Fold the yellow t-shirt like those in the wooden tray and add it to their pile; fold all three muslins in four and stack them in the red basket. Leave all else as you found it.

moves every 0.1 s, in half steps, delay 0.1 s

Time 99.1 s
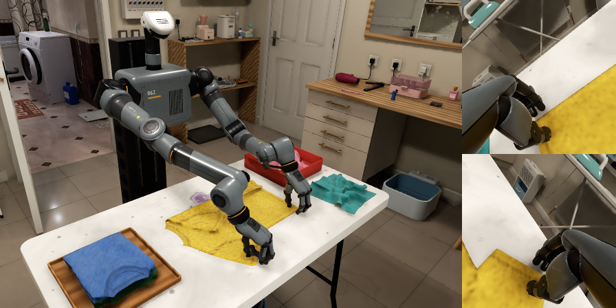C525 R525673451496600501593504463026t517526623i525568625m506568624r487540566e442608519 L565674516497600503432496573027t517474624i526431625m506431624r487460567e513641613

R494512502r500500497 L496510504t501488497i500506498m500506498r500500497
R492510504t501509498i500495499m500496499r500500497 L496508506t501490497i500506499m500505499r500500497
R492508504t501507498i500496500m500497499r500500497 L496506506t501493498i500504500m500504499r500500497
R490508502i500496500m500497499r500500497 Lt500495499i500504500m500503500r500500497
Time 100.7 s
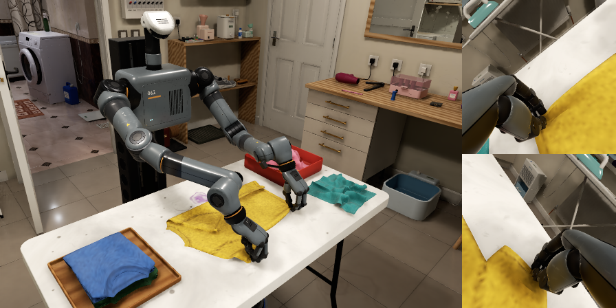C525 R522674452496600502593504463000t518547620i524556623m506555622r486542556e432615513 L563674518497600503432495573000t518457621i525441624m506444622r486457557e513643615

Lm500503499
hold
Rt501505498 L500506502
Ri500496499
hold
R498506500
R496496502500502500500m500498499 L500500502500500500500
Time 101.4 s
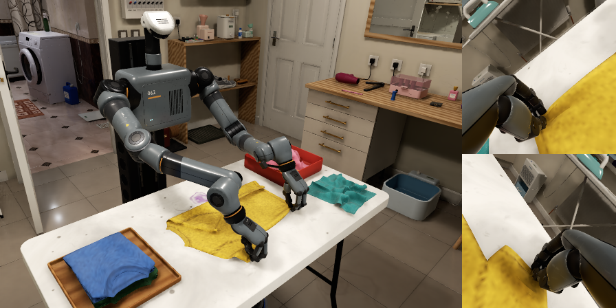C525 R522674452496600502593504463000t518547620i524556623m506553622r486542556e431615513 L563674518497600503432495573000t518457621i525442623m506444623r486457556e513643615

R494482504498504498500 L498492504498500498500
R492468506498504496500 L496484506496500496500
R490462510498504496500i500495498e464518487 L494480506496500496500
R488462512498504496500t501505498 L494482506m500503499
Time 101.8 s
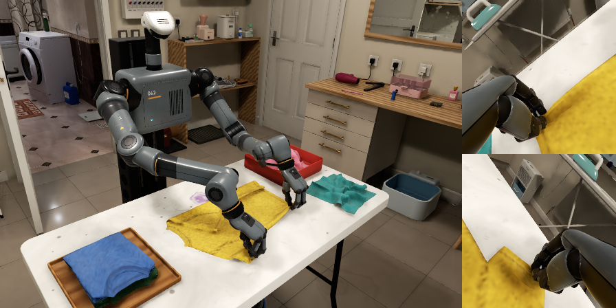C525 R521669453498600501592502460000t518547620i524557624m506553622r486542556e425617510 L563672519498600502432498573000t518457621i525442623m506444623r486457556e512644617

R488466514498504496500 L494486508498500498500
R484464518498508494500t499494503i500499501m500500502r500498511 L492486510494500494500
R478460524496510490500t499495503 L490484512492500492500
R470456532494512490500i500498501m500499502 L486484514492500492500
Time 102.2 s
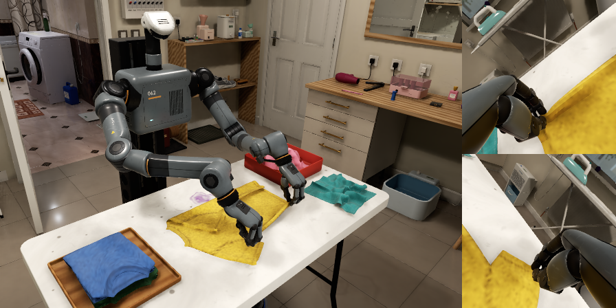C525 R518661456502600498590498456000t517545621i524557624m506554623r487541562e417621508 L561669521502600498432503573000t518457621i525442623m506444623r486457556e512646619

R463456537494512490500i500495500m500497501 L484486516490500492500
R461462539496512490500t500499500i500497500m500501500 L484490518490500492500
R472478530498508492500t501506498i500496498m500497498r500500499 L488494514494500494500
R488492512t502513496i500494497m500494497r500500497
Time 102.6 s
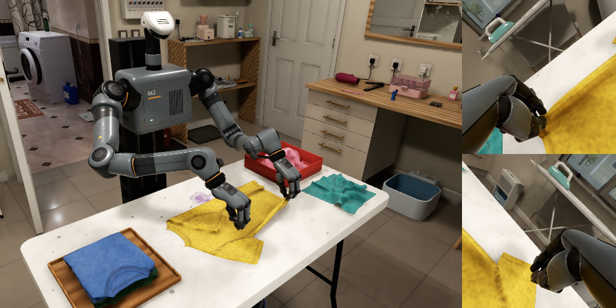C525 R511653464510599493585488448000t516541623i524554625m506553624r487540567e403627506 L558666524508599491432512572000t518457621i525442623m506444623r486457556e509650625

hold
Rt501504499i500498499m500499499r500500497 L502502500
Rt500501500i500499500m500500499r500500497
Rm500499500r500500497
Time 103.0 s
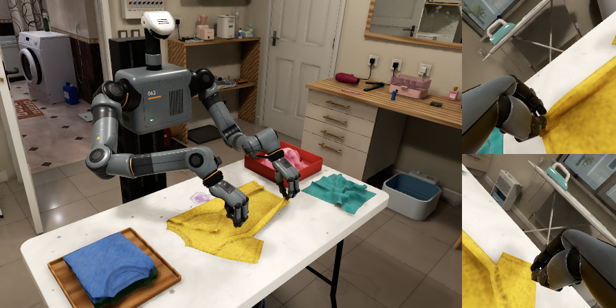C525 R510652464510599493584488448000t517544623i524554624m506552624r487541564e401628507 L558666524508599491432512572000t518457621i525442623m506444623r486457556e509651626

Rm500499500r500500497
Rr500501498
Rt501503499i500497499r500501500
hold
R506502496500498502500t500501500i500499500m500501500r500500502
